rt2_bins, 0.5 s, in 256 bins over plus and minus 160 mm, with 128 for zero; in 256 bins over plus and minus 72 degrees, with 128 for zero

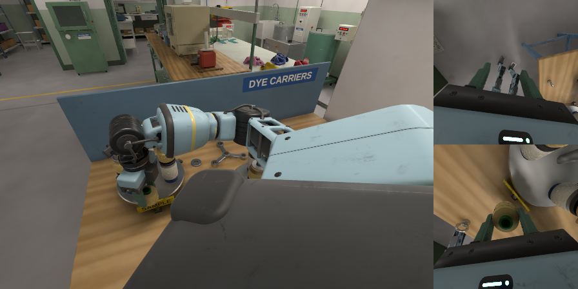R 447 -314 128, 1 0 -100, 28 -96 0, 50. L 398 253 317, 0 1 -100, 31 -95 0, 64. Base. Head -66 38. Camera 123 -79 578, 32 -72 -61, -91 -41 0

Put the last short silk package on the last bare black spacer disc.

0 77 59 169 128 128 128 141 128 128 128 128 128 128 107 128 128 128 128 128
